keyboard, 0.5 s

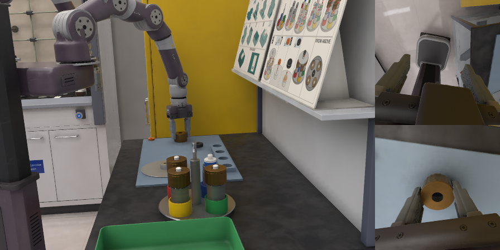R -46 407 1550, 0 100 -1, 93 0 37, 51. L -428 211 1629, 0 100 0, 96 0 -29, 94. Base. Camera 442, -1 23 97, 100 4 0

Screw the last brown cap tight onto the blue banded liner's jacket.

R> d12 r50 s80 q28 x10
